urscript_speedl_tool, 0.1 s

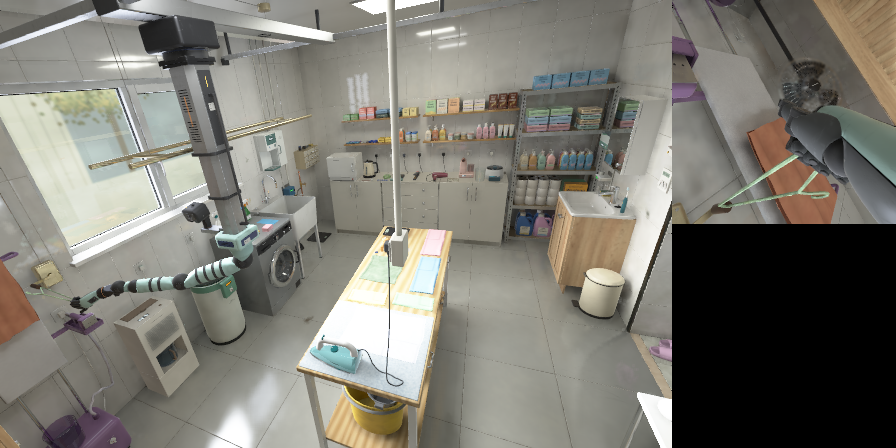R -1554 912 1389, -95 -17 27, -32 43 -84, 0, tips 57 99 79, 22 53 76, 5 53 75, -12 51 76, -29 49 68. Base. Camera 2083, -5 41 91, 99 11 0

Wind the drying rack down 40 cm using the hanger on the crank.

speedl(in_tool([-0.032, -0.018, 0.012, 0.02, -0.02, 0.07]), a=5)
rq_move(255)
set_thumb([0.000, 0.000, 0.000])
set_index([0.000, 0.000, 0.000])
set_middle([0.000, 0.000, 0.000])
set_ring([0.000, 0.000, 0.000])
set_little([0.000, 0.000, 0.000])
set_base([0.000, 0.000, 0.00])
